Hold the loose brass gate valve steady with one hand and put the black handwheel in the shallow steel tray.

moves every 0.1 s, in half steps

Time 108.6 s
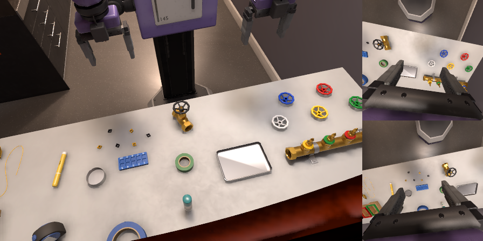C556 R448607373500600500598500521094e414551449 L551608388500600500598500521094e557552472

hold
R504506501498498499500e485504496 L494504498498506501500
R512516501492498498500e461512491 L485510494495516503500
R522526502487496494500e442518493 L472516490490526506500
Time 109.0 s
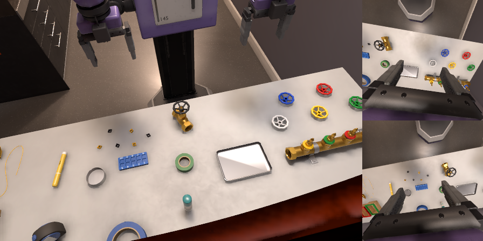C556 R450608373501600498598500522094e412551449 L550609388499600498599501517094e557552472

R532536503479494492500e436522493 L462522486487534509500
R538542504475492491500e437522495 L456526486485540510500
R542546505474490491500e443522497 L454528486482542512500
R544546506474490489500e449522498 L454528486483542510500
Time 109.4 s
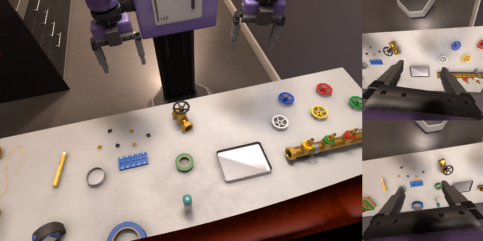C556 R456615374506599485596499526094e402555448 L543613385492599491600507494094e560552473

R546546506472490488500e457520499 L455528484482542512500
R546546506472490488500e465516499 L453528483483544510500
R546546506472490488500e473514499 L453528483482544512500
R544546506474490489500e476514496 L454528486483544510500
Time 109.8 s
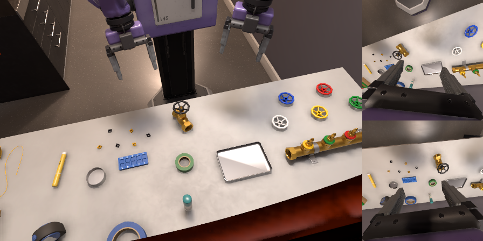C556 R463623374513595471595497532094e396558447 L535618382484597484595511469094e565553472

R544546506474490489500e478516490 L454526486482542512500
R542546505473490491500e479518486 L456526488482542512500
R542544505472490490500e480520482 L456526488482542512500
R540540505472490488500e482520483 L458524488483542510500
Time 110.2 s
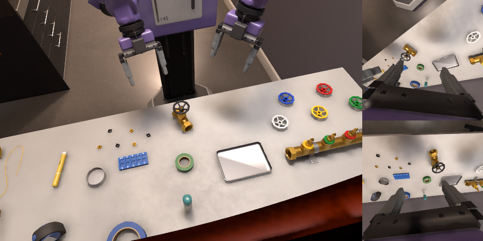C556 R470630375520588457593498538094e393560445 L528622380474594480584512446094e570556469

R538538506472490488500e484520481 L459522489483542510500
R534534505474490489500e487518480 L461520490485544510500
R532532505474490489500e487520478 L463522490484544512500
R530530504474490489500e488522474 L465522491484544512500
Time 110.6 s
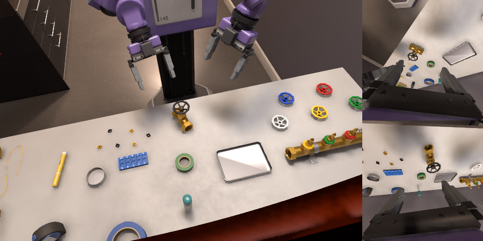C556 R475636376527580446590498543094e390563442 L522626378463591480567511427094e575560466

R530528504472490488500e485528471 L467520491482542512500
R528526503472490490500e483534464 L469518494482542512500
R526524503472490490500e482544460 L471516494483542510500
R528530503477492492500e492540454 L472516495483542510500
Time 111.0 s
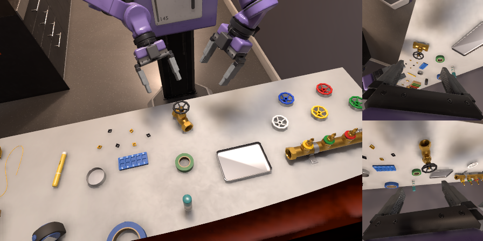C556 R480641377535569436588500548094e388568437 L516629377453586481547506412094e580566461

R534542505483494493500 L474516495483542510500
R537552508 L467526493485538510500
R535556509 L454542487489530509500
R528552510 L448556486494518507500
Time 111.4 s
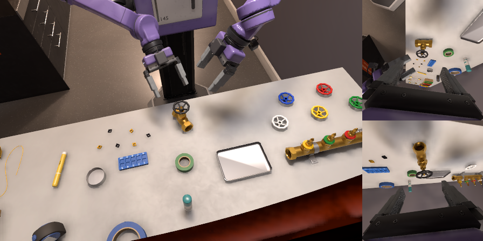C556 R486649378537565433587501549094e392572429 L511634376445582485527501404094e583572456

R517546507 L452562487
R508534502 L465550493
L482530497
hold
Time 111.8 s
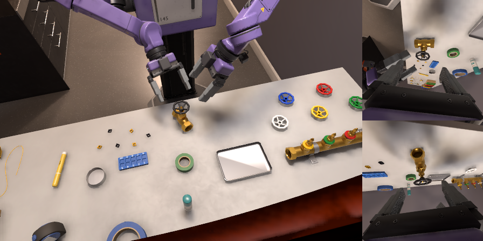C556 R487654378538565434587500550094e396574424 L505641374444582486525500403094e580576451

R501502502
hold
hold
R501528498 L492510498500500500496
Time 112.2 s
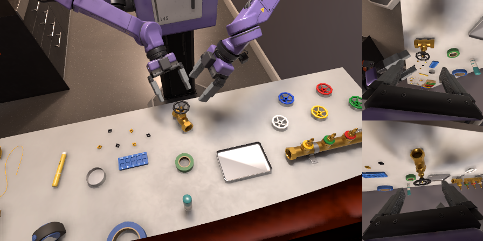C556 R487654378538565434587500550094e396574424 L505641374444582486526500403094e580576450

R501558496 L485520496500500500492
R502590494 L475536493
R501604490 L470544490500502500497
R500602492 L466550489
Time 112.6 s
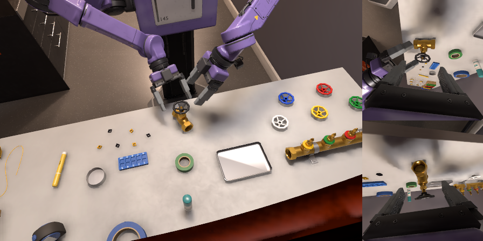C556 R488668377537565434587501549094e399581417 L501647373444582486525500403083e578577448

R501588496 L463550490500500500496
R501568498 L465546493
R500550500501500498460 L469542494498500499496
R501530498501500498460 L474534495
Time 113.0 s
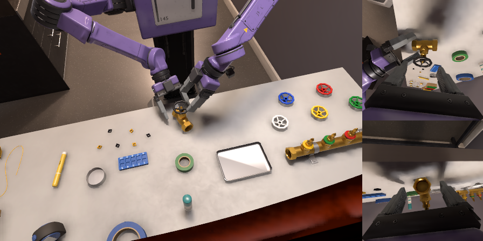C556 R488679377538565434587500549070e402590410 L496654371444582486525500403075e573580443

R500516500500500500460 L481528495
R500506500500500500460 L486518496500500500500
R500502500500500500460
R500502500500500500490
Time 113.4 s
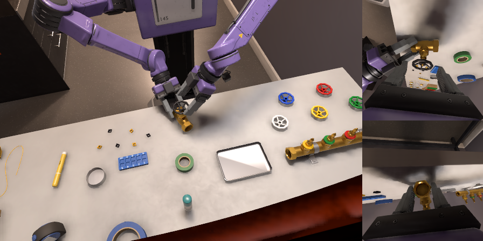C556 R488681376538564434587500550044e402591409 L493657371444582486525500403075e571582441

R500502500500500500490
R500502500500500500490
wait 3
L492512498
L485522496
L479528494
L481524495
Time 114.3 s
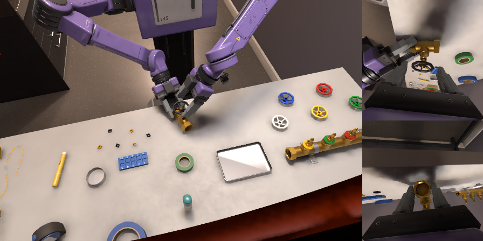C556 R488681376538564434587500550044e402592409 L492660370444582486525500403075e570583439

L488516497
L494510500
hold
hold
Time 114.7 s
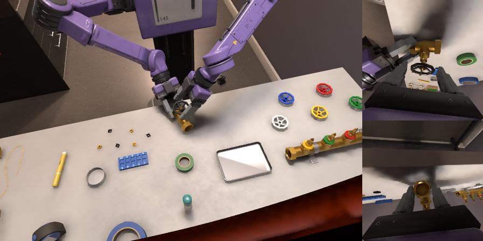C556 R488681376538564434587500550044e402592409 L490662370444582486525500403075e568584438

L500500500
hold
L500500500500500500460
L500500500500500500460
L500500500500500500460
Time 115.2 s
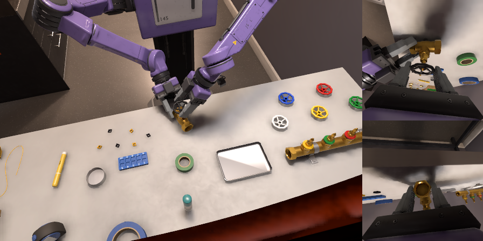C556 R488681376538564434587500550044e402592409 L490662370444582486525500403058e568584438

L500500500500500500490
L500494500500500500490
L500486500500500500490
L500472500
L500460500
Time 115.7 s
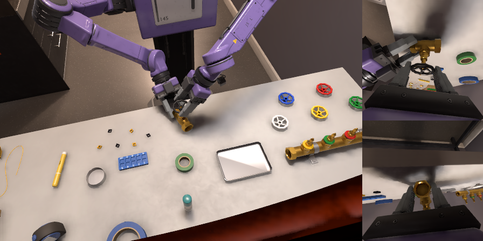C556 R488681376538564434587500550044e402592409 L490661370444582486525500403058e568584439

L500458500
hold
hold
L501496498
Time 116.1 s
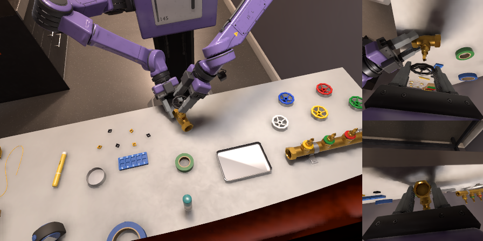C556 R488681376538564434587500550044e402592409 L490655370445582486525500403058e568581440

hold
hold
L522498481500488500500
L546498461500476500500
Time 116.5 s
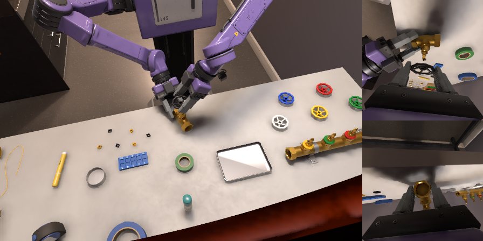C556 R488681376538564434587500550044e402592409 L490655370445582485526500403058e568581440

L574498435500466500500
L589500423500460500500
L589504423500456500500
L581508431500454500500
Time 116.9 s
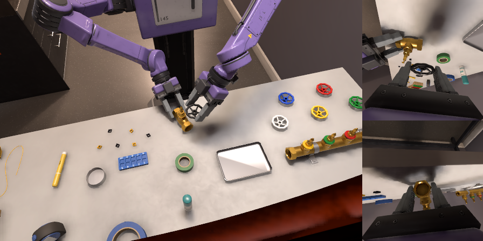C556 R488681376538564433587500550044e402592409 L503655358449582475545501411058e570581441

L568510440498454499500
L563514444498454499500
L565518443498454499500
L570522440500454500500
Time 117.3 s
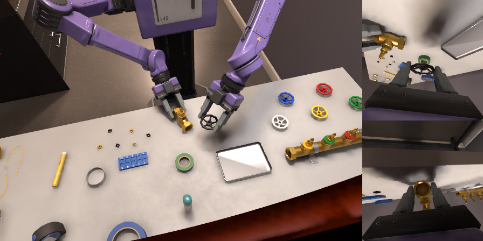C556 R488681376538564433587500550044e402592409 L514657349457582462567500426058e569580441

L573524439500454500500
L574524439501454498500
L574524439501452498500
L574524441498452499500
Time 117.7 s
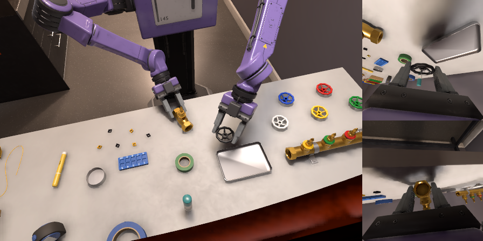C556 R488681376538564433587500549044e402592409 L527662339468582453584501445058e565582439

L567526446498452499500
L558530454498454499500
L550544462500464500500
L542560466500476500500
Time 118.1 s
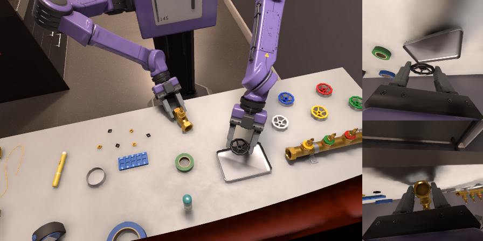C556 R488681376538564433587500549044e402592409 L537666331481582446595500468058e559585435

L531572477
L518576486
L505564495
L500548500
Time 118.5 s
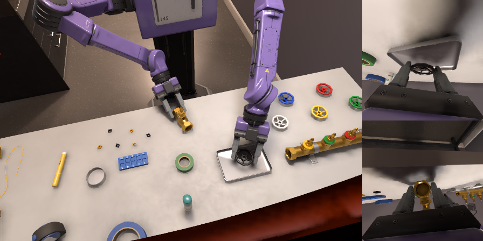C556 R488681376538564433587500549044e402592409 L541678328484582445596501473058e559594432

L500528500
hold
hold
hold
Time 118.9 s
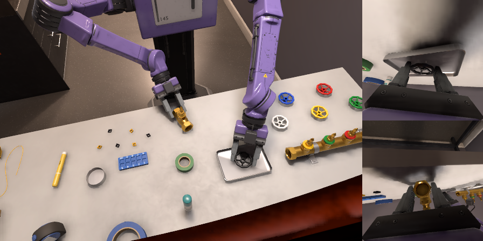C556 R488681376538564433587500549044e402592409 L541682328484582445596500473058e559596431

hold
R500502500500500500519 L500500500500500500515
L500500500500500500511
hold
hold
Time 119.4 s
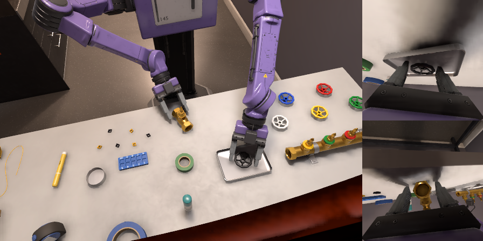C556 R488681376538564433587500549063e402592409 L541682328484582445596500473069e559596431

R499480502 L499482502
R499446504 L499448502
R498408506 L500412506
R498380508 L503386513
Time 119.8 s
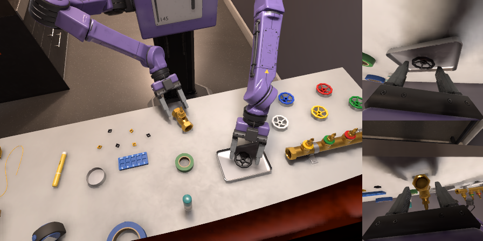C556 R488674377538564434587500549063e400587412 L541676328484582445596500473069e559592432

R497376510499500502532 L505382520500500500525
R498388508 L506394524
R498416506 L507422521
R499452502 L505456512
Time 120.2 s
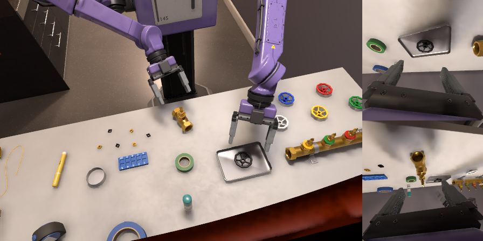C556 R487656378538564433587500550094e396576422 L542658331484582444596500473094e560580438

L501482504
hold
hold
hold
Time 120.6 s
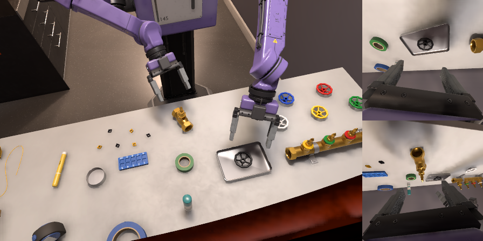C556 R487653378538564433587500550094e395574424 L542656332484582445596500473094e560579439

R499498502
hold
hold
hold
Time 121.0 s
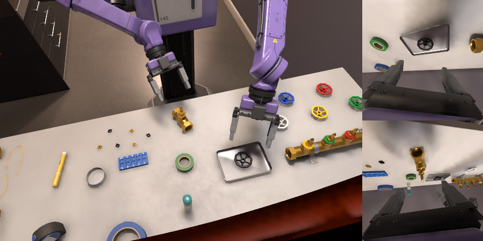C556 R487653378538564433587500549094e395574424 L542656332484582445596500473094e560579439

hold
R500500500
hold
hold
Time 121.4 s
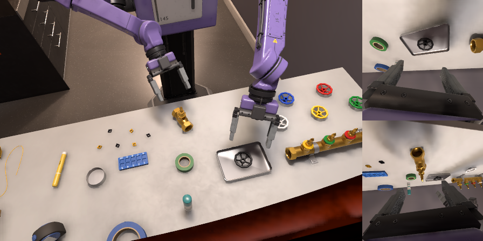C556 R487653378538564433587500549094e395574424 L542656332484582445596500473094e560579439

hold
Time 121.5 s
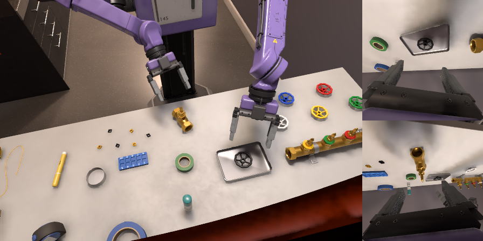C556 R487653378538564433587500549094e395574424 L542656332484582445596500473094e560579439

hold
hold
hold
hold
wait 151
done
